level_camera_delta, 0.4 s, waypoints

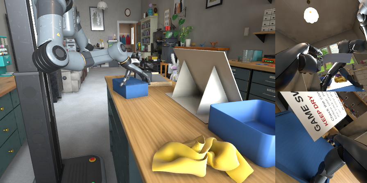R -21 233 951, -2 100 -1, 87 2 49, 96, tips 17 -34 110, 31 124 112, 6 123 113, -20 124 110. L -22 124 1068, 2 32 -95, -33 90 29, 20, tips 25 -66 109, 29 -101 125, 6 -104 125, -13 -40 66. Base. Camera 1096, 0 27 96, 100 1 0

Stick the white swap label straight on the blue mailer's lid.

R507502504501485499500t498507504i501497502m500500500r499500500 L500501500500500500499t500500500i500497499m500499501r500500500 B500500500
